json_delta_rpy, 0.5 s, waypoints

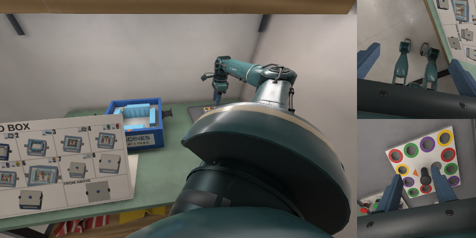R 229 -754 925, -1 0 -100, 54 -84 0, 46. L 469 103 1190, 0 0 -100, 0 -100 0, 110. Base. Head -59 38. Camera 74 -74 1309, 41 -68 -61, -86 -51 0

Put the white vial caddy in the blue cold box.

{"right": {"position": {"x": -18.7, "y": -27.5, "z": -4.1}, "rotation": {"roll": -0.3, "pitch": 0.0, "yaw": 0.0}}, "left": {"position": {"x": -0.1, "y": 0.0, "z": -0.4}}, "base": {"forward": 0.0, "left": 0.1, "turn_left": 0.0}}
